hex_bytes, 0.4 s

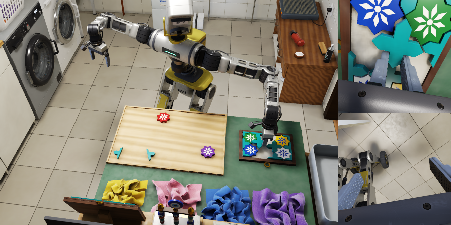R -436 1219 1594, 0 100 0, -81 0 58, 110. L 431 1361 1088, 0 100 0, 15 0 99, 21. Base. Camera 1413, -2 72 69, 100 3 0

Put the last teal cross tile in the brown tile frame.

8008008008008008000008007FE8978017FE7E4FFF800800800
